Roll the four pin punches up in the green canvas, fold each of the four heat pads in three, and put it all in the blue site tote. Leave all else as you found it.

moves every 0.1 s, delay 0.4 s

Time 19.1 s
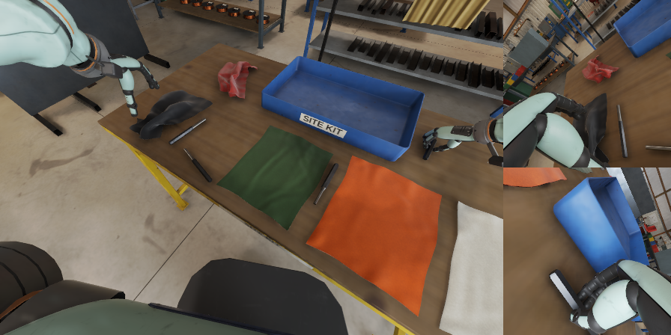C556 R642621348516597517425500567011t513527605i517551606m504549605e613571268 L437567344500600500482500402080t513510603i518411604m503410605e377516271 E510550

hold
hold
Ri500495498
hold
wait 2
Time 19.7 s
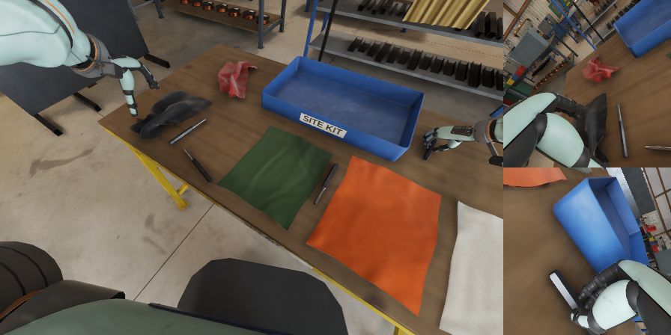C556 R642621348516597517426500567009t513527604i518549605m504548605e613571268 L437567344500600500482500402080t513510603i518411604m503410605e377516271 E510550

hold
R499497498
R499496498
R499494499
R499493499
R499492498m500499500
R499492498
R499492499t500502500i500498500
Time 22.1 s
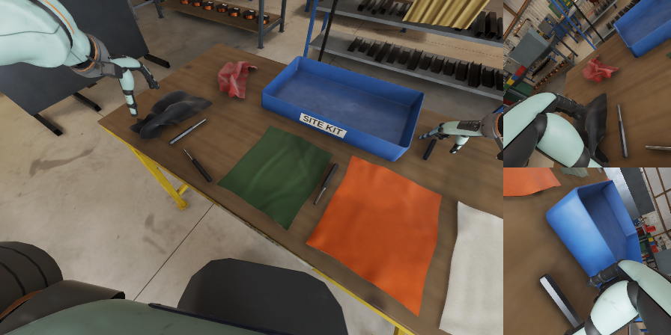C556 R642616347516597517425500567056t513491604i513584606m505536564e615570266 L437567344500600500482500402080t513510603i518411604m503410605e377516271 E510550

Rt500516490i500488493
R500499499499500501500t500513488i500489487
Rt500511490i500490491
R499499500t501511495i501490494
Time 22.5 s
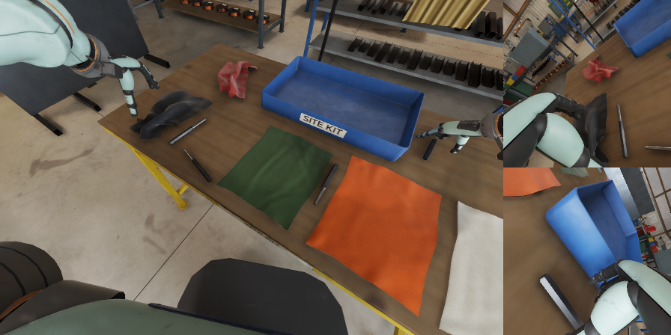C556 R642616347516597517425500567054t513494603i513584605m505537562e614570266 L437567344500600500482500402080t513510603i518411604m503410605e377516271 E510550

R499500500500501500500t501510498i501490498
Rt501505499i501495499
R500499499499500501500t500502500i501495500
R500499499499500501500
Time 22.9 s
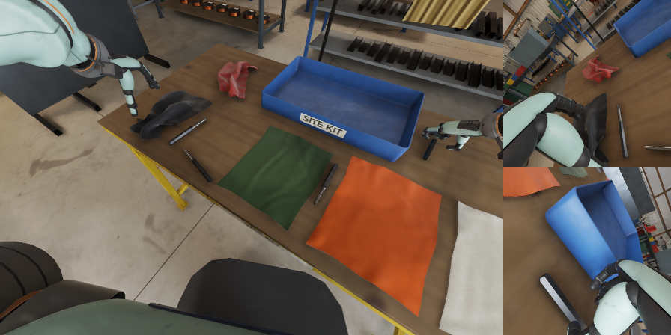C556 R642617348515597516425500567029t513511592i513568593m505537562e614569267 L437567344500600500482500402080t513510603i518411604m503410605e377516271 E510550

hold
R500498500499501500500t500502500i500499500
R500499499t500503500
Rt500502499i500497499
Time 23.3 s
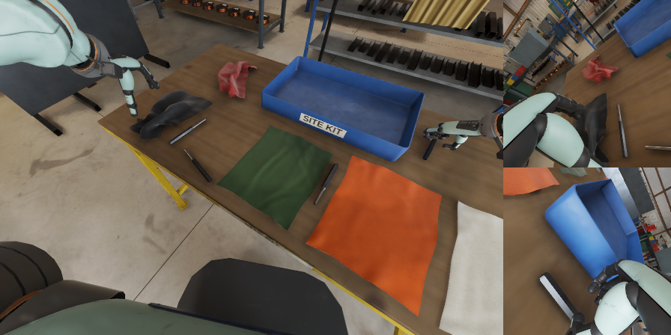C556 R642617348514598515426500567018t514517591i514560591m505537562e613567269 L437567344500600500482500402080t513510603i518411604m503410605e376516271 E510550

R500499499500500501500i499500500
Ri500501500
Ri500501500
hold
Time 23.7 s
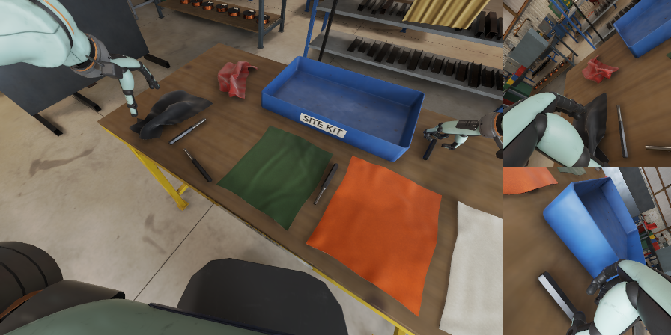C556 R643618348514598514427500568016t514519591i514559592m505537562e612565271 L437567344500600500482500402080t513510603i518411604m503410605e377516271 E510550

hold
hold
hold
hold
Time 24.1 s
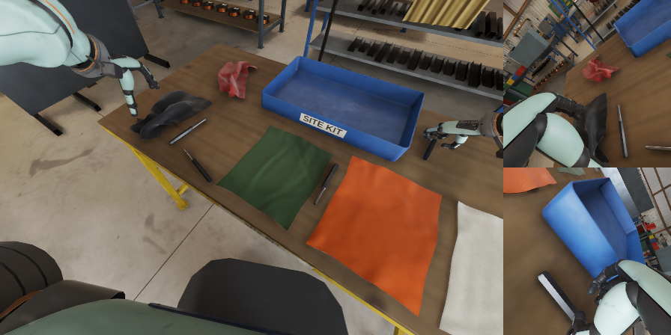C556 R643618349513598514427500568015t514520590i514559591m505537562e610562274 L437567344500600500482500402080t513510603i518411604m503410605e377516271 E510550

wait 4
R498504498e500510499 L500504499e499511505
R498512498499500500500e502526497 L500511500e497525507
R499514499e503535496 L500515500e497531506
R500509500e501530497 L500510499e497527504
R500500499501500500500e499515499 L499501498e497516502
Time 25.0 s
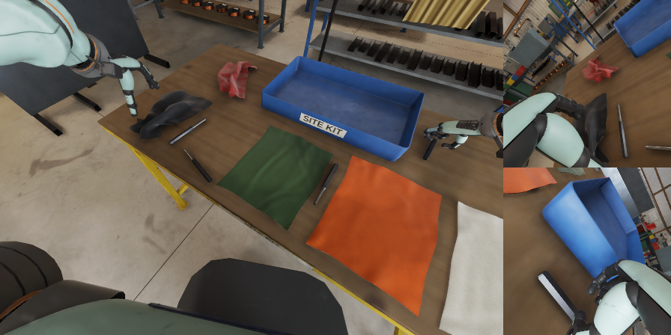C556 R643618349513598514427500568015t514520590i514559591m505537562e610562274 L437567344500600500482500402080t513510603i518411604m503410605e377516271 E510550

R499496497e498503500
Re498498501
hold
hold
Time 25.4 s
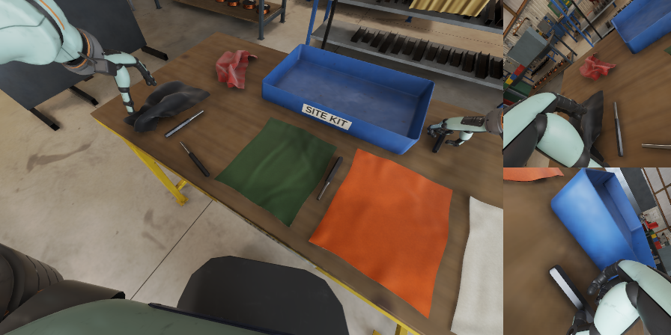C558 R642617345513598513427500568015t514520590i514559591m505537562e610568269 L436566340500600500482500402080t513510603i518411604m503410605e374520269 E510550

R500500501501500499500
R501501501501500498500
R502502500501499498500
R502501500502499499500
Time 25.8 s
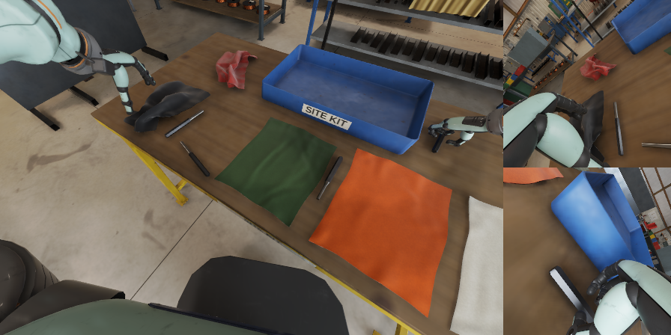C558 R642617346513598514427500568015t514520590i514559591m505537562e610570270 L436566341500600500482500402080t513510603i518411604m503410605e374522270 E510550

R500500499501500499500
R499499499
hold
hold
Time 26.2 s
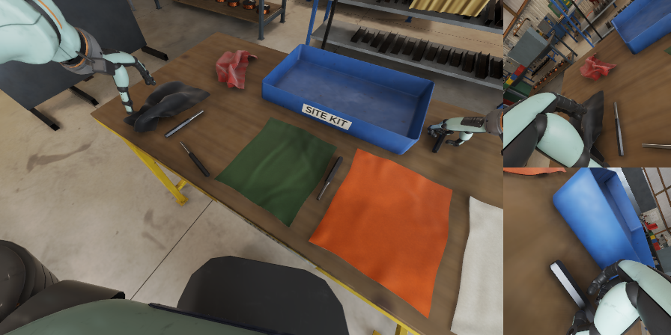C558 R643618346515598516426500567015t514520590i514559591m505537562e610569270 L436566341500600500482500402080t513510603i518411604m503410605e374522269 E510550

hold
hold
R499499498
hold
R499499499
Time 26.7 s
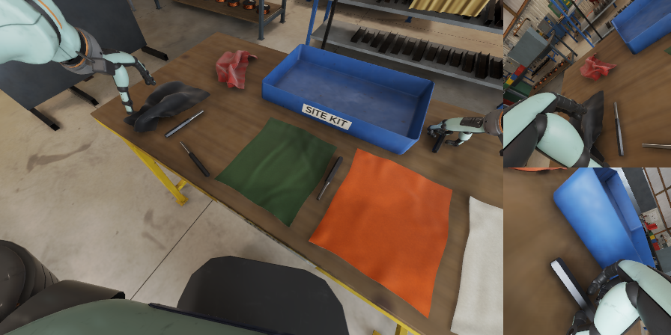C558 R643618347516597516426501567015t514520590i514559591m505537562e610568270 L436566341500600500482500402080t513510603i518411604m503410605e374522269 E510550

hold
R499499498
hold
hold
Ri499501501
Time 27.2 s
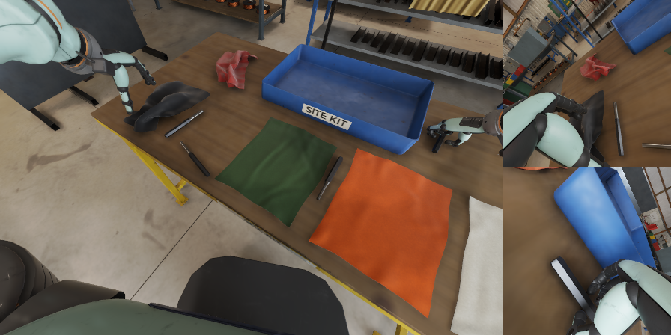C558 R644619347515597516426501567015t514520590i514558591m505537562e610568271 L436566341500600500482500402080t513510603i518411604m503410605e374522269 E510550

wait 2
Rt501504501i501496501
hold
Rt501504500i501495500
Rt500503500i500495500
Ri500495500
Rt500502500i500495500
Rt500497500i501495501
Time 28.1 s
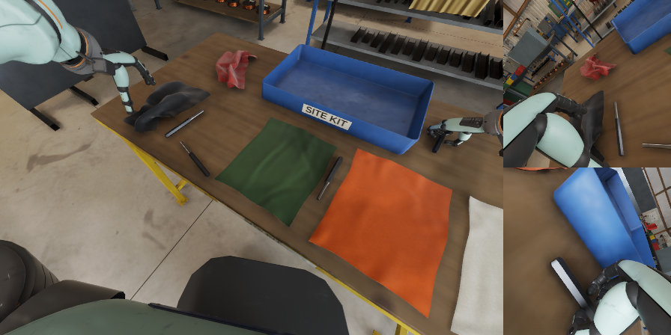C558 R644618347515597516426500567012t514522591i515556592m505537562e610568271 L436566341500600500482500402080t513510603i518411604m503410605e374522270 E510550

Ri501496501
Rt500502499i500499499
Rt500506498i500497498m500500498
Rt501509497i501495496m500500497
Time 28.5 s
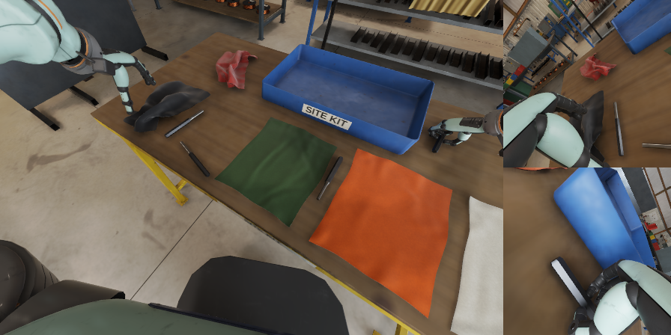C558 R644619347515597516426501567006t514525591i515551591m505536562e610568271 L436566341500600500482500402080t513510603i518411604m503410605e374522270 E510550

hold
R499499498t501507497i501493497m500500497
Rt501505498i501494498m500500497
Rt501506498
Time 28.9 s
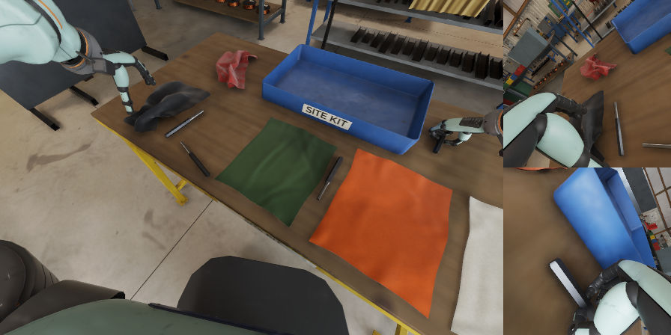C558 R644619347516597516426501567006t514524590i515549591m505537562e610568271 L436566341500600500482500402080t513510603i518411604m503410605e374522269 E510550

R499500499m500500497
Ri501494497
R499499498t500507497m500500497
hold
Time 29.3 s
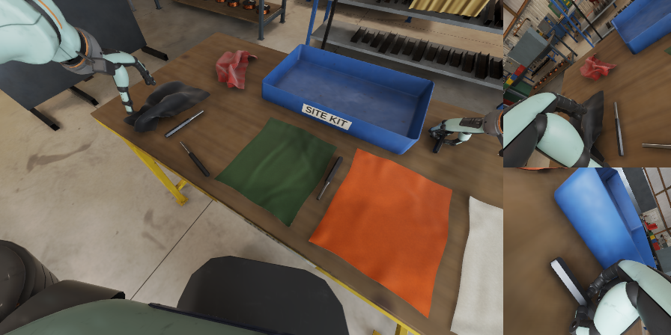C558 R644619347515597516426501567004t515526590i515548591m505537558e610568271 L436566341500600500482500402080t513510603i518411604m503410605e374522269 E510550

R499500498m500500498
Rm500501498
hold
hold
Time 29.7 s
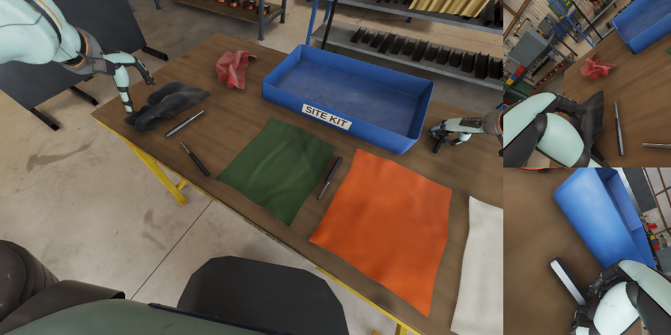C558 R644619347516597516426501567004t515526590i516548591m506537555e610567272 L436566341500600500482500402080t513510603i518411604m503410605e374522270 E510550

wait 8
R499500498
hold
hold
hold
hold
hold
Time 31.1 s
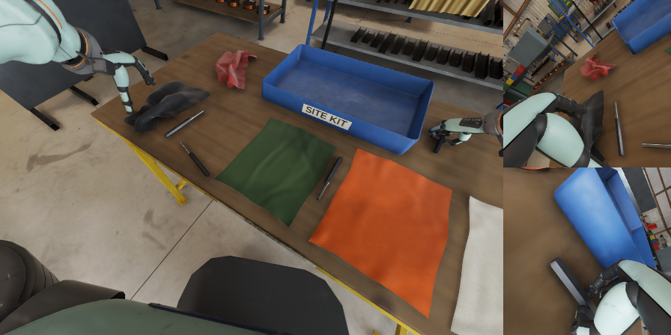C558 R644619347515597516426501567004t514526590i516548590m505538552e610567271 L436566341500600500482500402080t513510603i518411604m503410605e374522270 E510550

hold
R499498498
R499495498
R499493499t501506498i501495499
R499491498t501504499i501497500
R499489498t500503499i500497500m500500501
R499488498i500497499
R498488498i500496498m500500502
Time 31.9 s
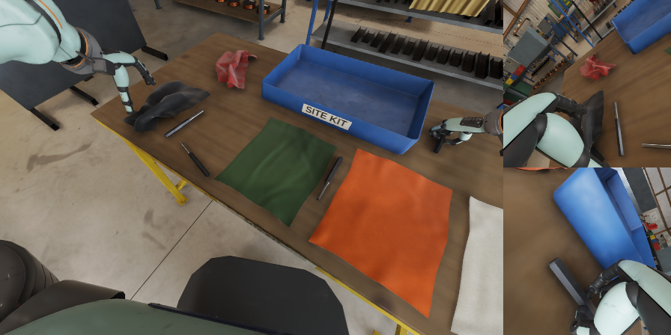C558 R644618347515598516426501567004t514526590i516548591m505538552e610568271 L436566341500600500482500402080t513510603i518411604m503410605e374522269 E510550

R498489498t501504498m500500501
R499493498t501505498i501495497
Rt501506497i501494497m500500499
Rt500507497
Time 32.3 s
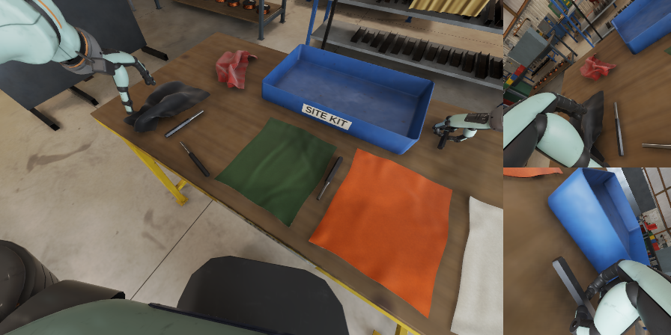C558 R644614347516597516426501567004t514526590i515548592m505538553e610568270 L436566341500600500482500402080t513510603i518411604m503410605e374522269 E510550

Ri501493497
R499497497t501509496i502492496
R497492492t501510495i502491495
R494486486
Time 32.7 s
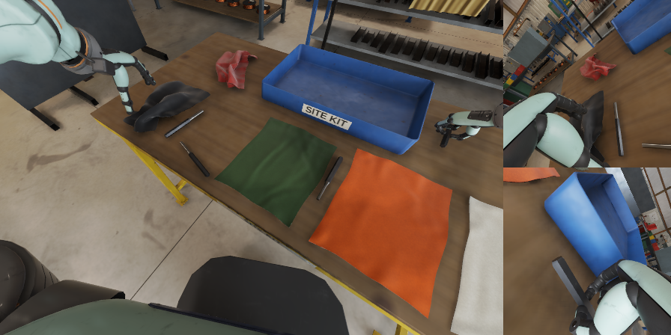C558 R643613347516597516426501567004t515526590i515548591m505538554e610568270 L436566341500600500482500402080t513510603i518411604m503410605e374522269 E510550

R490484480t501512495i501489494
R487484475t502512495
R483486473500501501500
R479490473500502501500
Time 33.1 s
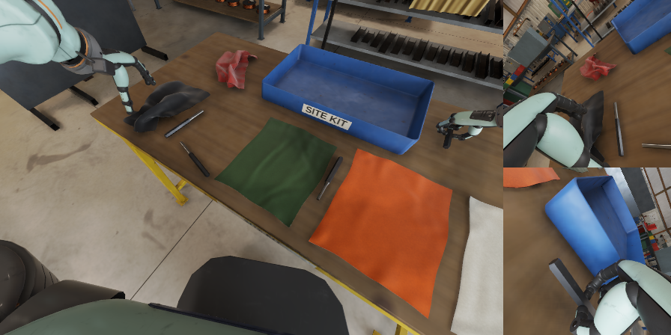C558 R643611345516597516426501567003t514527590i517547592m506538553e611571267 L436566341500600500482500402080t513510603i518411604m503410605e374522269 E510550

R476492473500503501500
R474493473500504501500
R472494474500505501500
R470494475500506501500
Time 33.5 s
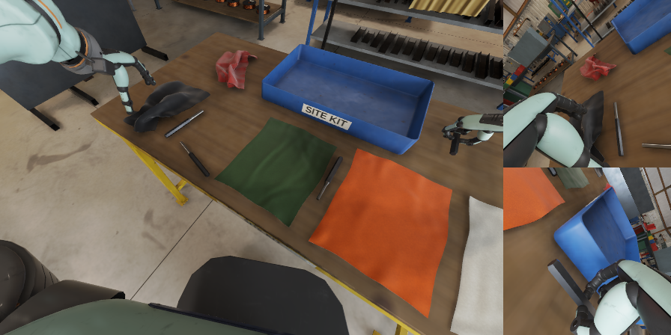C558 R636605335517597516427501569003t514527590i517547592m506538553e614582255 L436566341500600500482500402080t513510603i518411604m503410605e374522269 E510550

R469495477500507502500
R469496479500507502500e496511480
R470497483500507501500
R472497486500508501500
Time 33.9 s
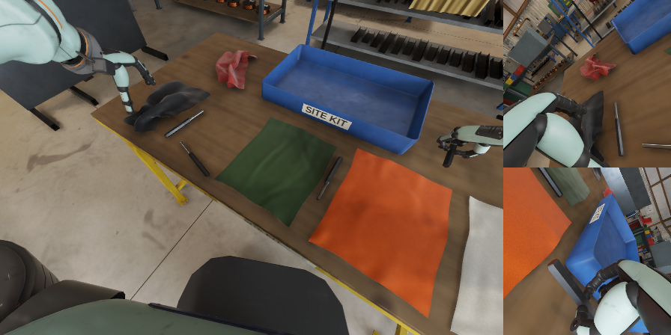C558 R625602323518597516433501574003t514527591i517547592m506538553e616590241 L436566341500600500482500402080t513510603i518411604m503410605e374522270 E510550

R472498489499508501500
R472499492499508501500
R470499496500509501500e494507502
R468498499500509501500e492507507
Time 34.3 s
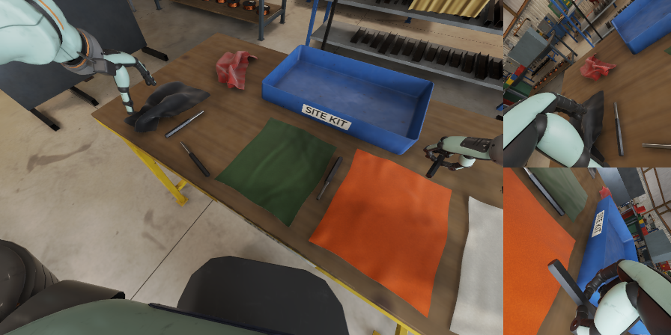C558 R612602315519597514441500581003t514527591i517547592m506538553e615595231 L436566341500600500482500402080t513510603i518411604m503410605e374522270 E510550

R467498501500509501500e493504511
R465498502500510502500e493504515
R464498504500511502500e492504520
R463498505500511501500e490503524
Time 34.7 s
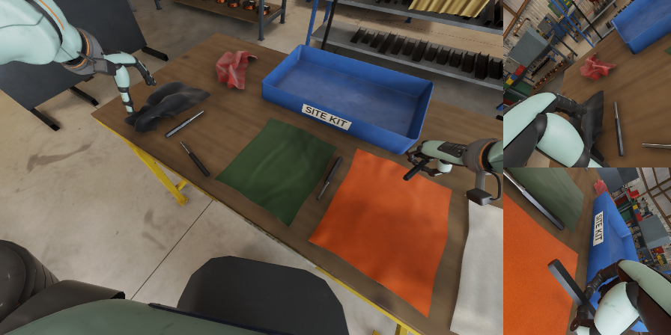C558 R599602313520597511453500588003t514527591i517547592m506538553e613597228 L436566341500600500482500402080t513510603i518411604m503410605e374522270 E510550

R463497506500511501500e487502528
R463497507500512501500e484502530
R463498507500512501500e480502531
R464498507500512502500e476503530
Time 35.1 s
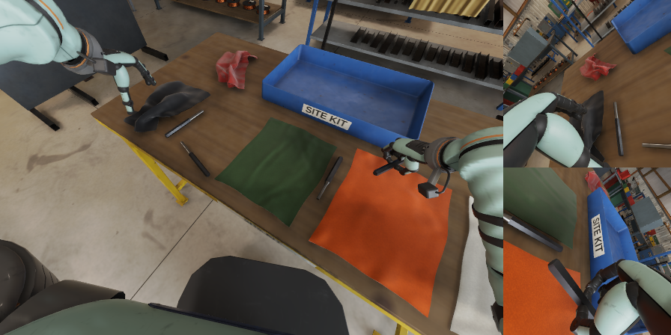C558 R583602315520598507468499595003t514527591i517547592m506538553e610599234 L436566341500600500482500402080t513510603i518411604m503410605e374522270 E510550

R465498507500511502500e473504529
R466498507500511501500
R467498507500512501500
R467498507500512502500
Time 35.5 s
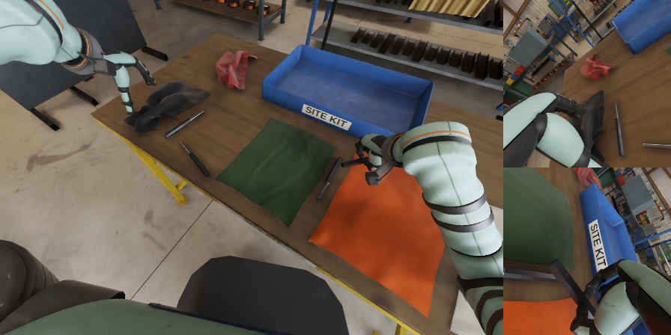C558 R567602318520598503486499599003t514527591i517547592m506538553e603600247 L436566341500600500482500402080t513510603i518411604m503410605e374522270 E510550

R467498507500512502500
R468500508500511502500
R504500502500500500500
hold
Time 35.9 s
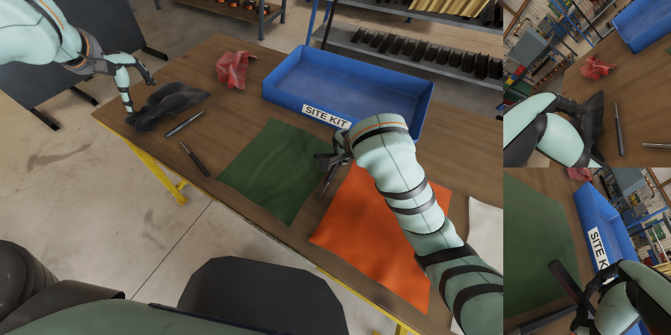C558 R552601322519598500505499600003t514527591i517547592m506538553e590602260 L436566341500600500482500402080t513510603i518411604m503410605e375522270 E510550

hold
Rt503511494i501489493 L503498502
hold
hold
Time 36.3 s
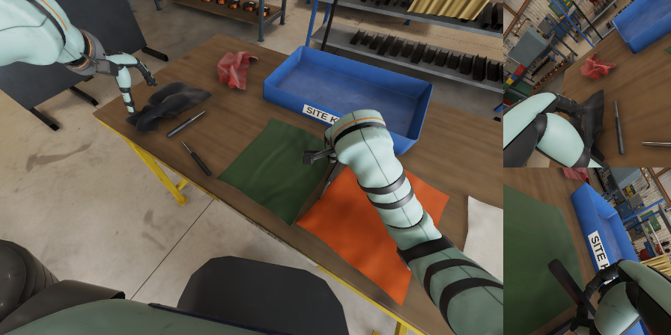C558 R548601324519598499510499600003t514527591i517547592m506538553e584604264 L437567342500600500482500402080t513510603i518411604m503410605e376523272 E510550

Re504496503
Re508493504
R502499501e508492504
Re505495502
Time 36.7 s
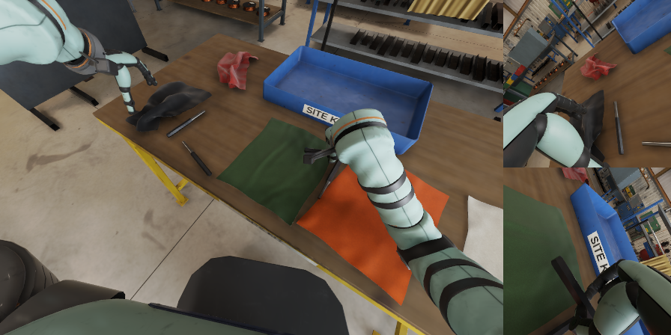C558 R548601324518598499510499600003t516527591i515547592m506538553e585603265 L437566342500600500482500402080t513510603i518411604m503410605e376523272 E510550

hold
hold
hold
hold
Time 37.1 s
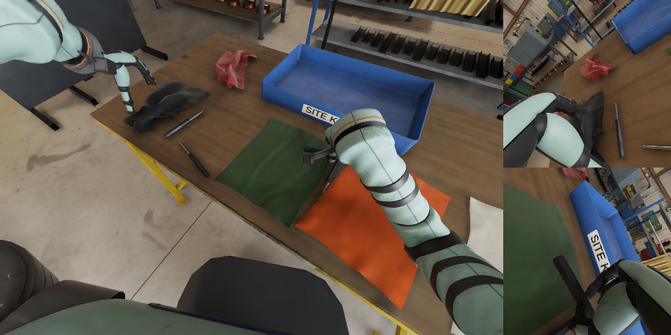C558 R548602323518598499510500600003t516527590i515547592m506538553e585601263 L436566341500600500482500402080t513510603i518411604m503410605e374522269 E510550

R501498500e520482508
Re538461515
R500498498e541450517
Re535445516
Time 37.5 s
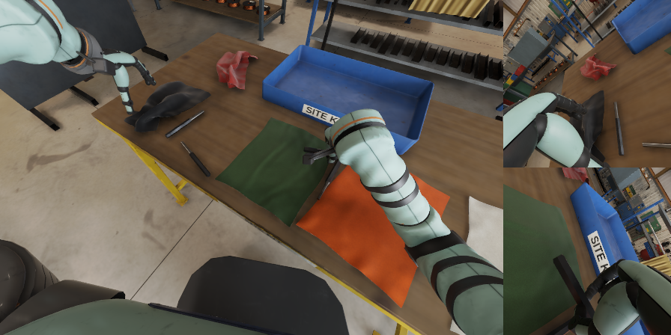C558 R548601323518598499510499600003t516527590i515547592m506538553e586601264 L436566341500600500482500402080t513510603i518411604m503410605e375522270 E510550

R501498498t500512495e528443514
Re521443513
Re514444512
Re508444510
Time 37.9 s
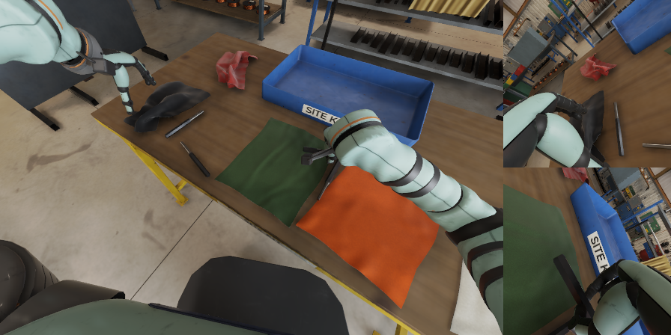C558 R547601323519598499509499600003t517527590i515547592m506538553e599587269 L436566341500600500482500402080t513510603i518411604m503410605e374522270 E510550

Re502445509
Re497448508
Re496463505
R501497499
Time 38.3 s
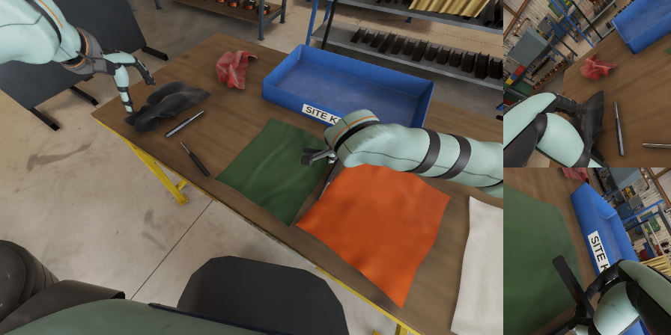C558 R547601323519598499510499600003t516527591i515547592m506538553e608562275 L436566341500600500482500402080t513510603i518411604m503410605e374522270 E510550

hold
hold
R501499499
L500495498
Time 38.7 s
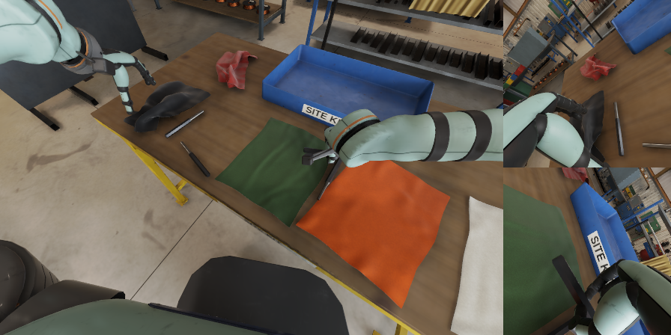C558 R547601323518598499510499600003t516527591i515547592m506538553e608541279 L436566341500600500482500402080t513510603i518411604m503410605e375522270 E510550

R500499499t499511494e498498499 L500491498e500497502
Re497495498 L500487498e500494502
Re497495497 L501484498501500500500e500491502
R501500498e497496496 L501483498e500490503
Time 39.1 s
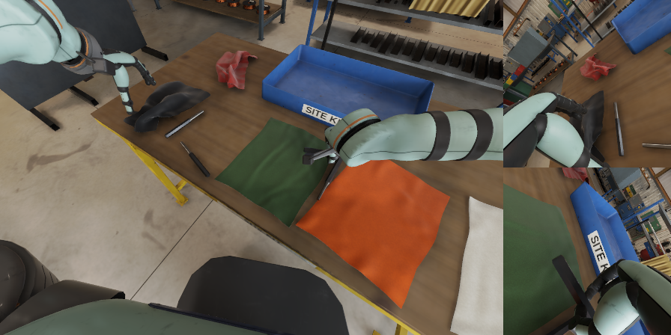C558 R548601323518598499510499600003t516527591i515547592m506538553e607540278 L436566341500600500482500402080t513510603i518411604m503410605e374522270 E510550

Re496494495 L501481499e500488503
Re496493496 L501481499e501488503
Re496494496 L500482499e501489503
R500498499e497494496 L501483499e501490503
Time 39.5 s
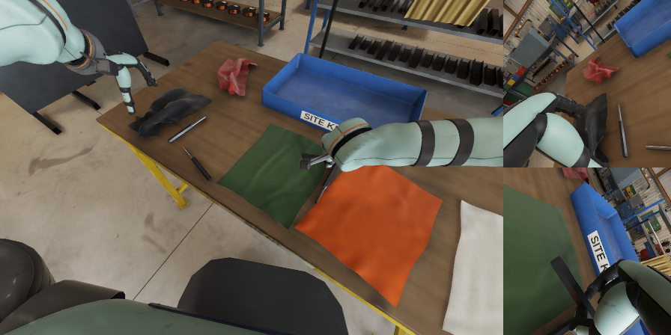C557 R548607325518598499510499600003t515527591i515547592m506538553e607544280 L437566343500600501482501402080t513510603i518411604m503410605e375525272 E510550

Re497494497 L501485499e501490503
Re498496498 L501489499e501494503
R501498499e499497498 L500492499e501497503
L500496499499500500500
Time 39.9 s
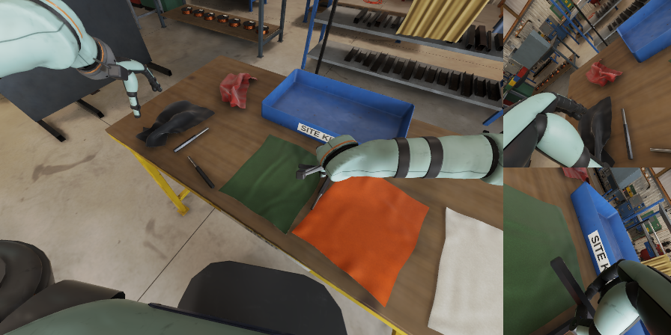C555 R549617330518598499510500600003t515527591i515547592m506538553e606551283 L437567348500600501482501402080t513510603i518411604m503410605e375529277 E510550

hold
L501498499
hold
hold
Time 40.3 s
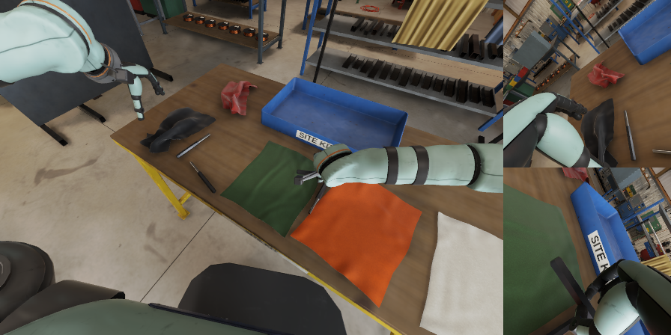C554 R549622332518598499510499600003t515527591i515547592m506538553e606554283 L438569350500600500482500402080t513510603i518411604m503410605e376531279 E510550

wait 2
R500498499 B500502498
R500498500500499500500 B500503495
R499498501500498500500 B500504493
R499498501500498500500 B500505492
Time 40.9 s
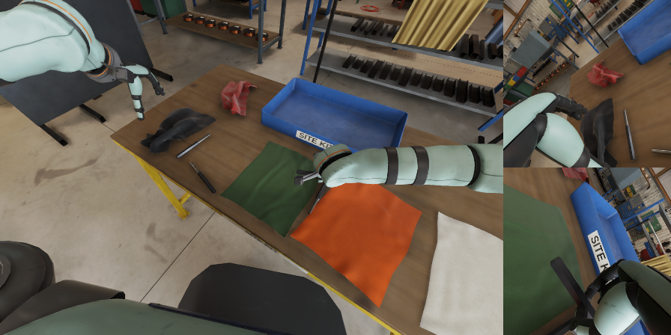C554 R549622331518598499510499600003t515527591i515547592m506538553e606554283 L438569350500600500482500402080t513510603i518411604m503410605e376531279 E510550

R499498501500498500500 B500507490
R499497502501498500500 B500508488
R498497502501497500500 B500509487
R498498502500497500500 B500510485
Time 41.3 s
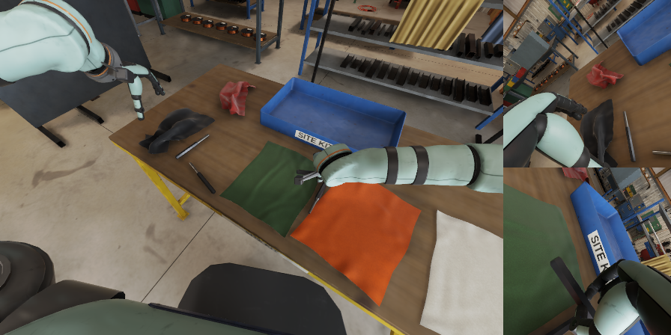C554 R549622332518598499508500600003t515527591i515547592m506538553e605554283 L438569350500600500482500402080t513510603i518411604m503410605e376531279 E510550

R499498503500497500500 B500511484
R498498504500496500500 B500512482
R498498504500496500500 B499512481
R498498504500496500500 B499513480
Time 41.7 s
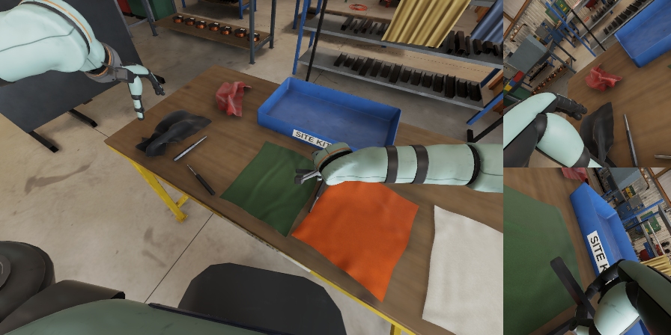C554 R548622333518598500505499600003t515527591i515547592m506538553e605554283 L438569350500600500482500402080t513510603i518411604m503410605e376531279 E510550

R498498503500496500500 B500514479
R497498503500496501500 B500515478
R497499505500495501500 B500515477
R497499505501495500500 B500515477
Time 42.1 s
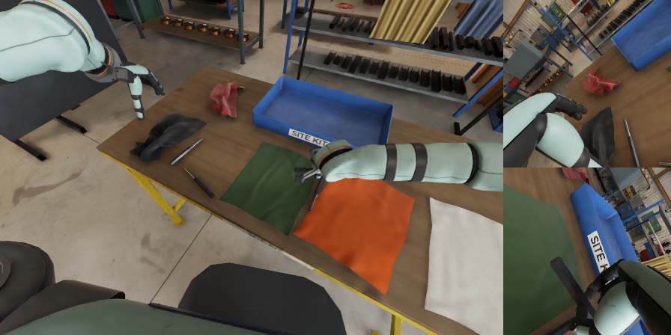C554 R548622335518598501499499600003t515527591i515547592m506538553e605554283 L438569350500600500482500402080t513510603i518411604m503410605e376531279 E510550

R497498504501496500500 B500515477
R498498503500496500500 B500516477
R498498504500495500500 B500516477
R497498504500495500500 B500515476
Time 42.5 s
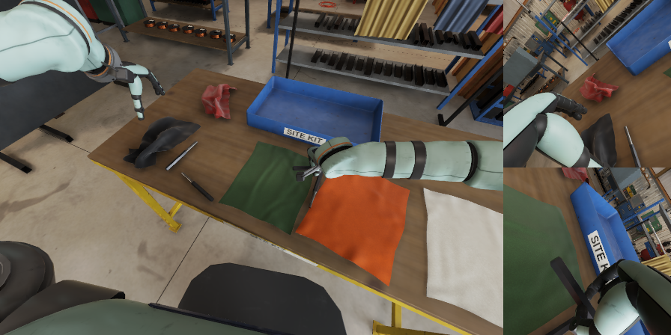C554 R546622338518598502492500600003t515527591i515547592m506538553e605554284 L438569350500600500482500402080t513510603i518411604m503410605e376531279 E510550

R497498504500495500500 B500515477
R498498504500496500500 B500515478
R497498503500496500500 B500515478
R497498503501496500500 B500514479
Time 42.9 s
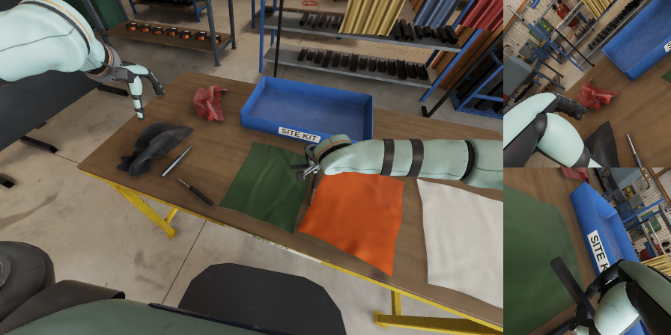C554 R545622340518598503485499599003t515527591i515547592m506538553e604554284 L438569350500600500482500402080t513510603i518411604m503410605e376531279 E510550

R497498503501496501500t499511495 B500513480
R498498502500496501500 B499513481
R498498502500496500500 B499512482
R497497502500497500500 B500511483
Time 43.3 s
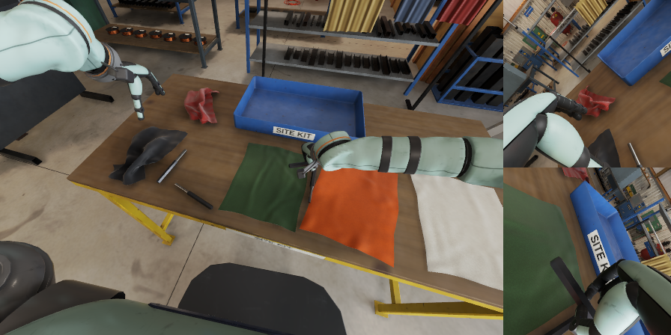C554 R543622342518598504478500598003t515527591i515547592m506538553e604554285 L438569350500600500482500402080t513510603i518411604m503410605e376531279 E510550

R498498502500497500500 B500510485
R499499502500497500500 B500508487
R499498501 B500507489
R499497500501498500500 B500507490
